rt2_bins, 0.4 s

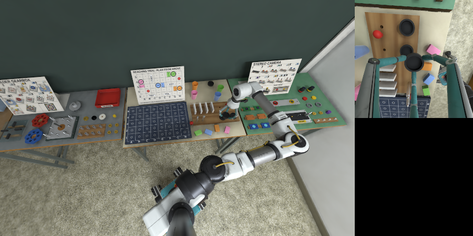R 251 -646 117, 0 0 -100, -54 84 0, 51, tips 0 -31 199, 28 17 199, -28 17 199. Base. Head -36 62. Camera 61 -51 1030, 38 -27 -89, -59 -81 -1

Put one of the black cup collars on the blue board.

0 189 173 128 129 128 171 202 128 128 128 128 128 128 129 128 128 128 128 128 128 128
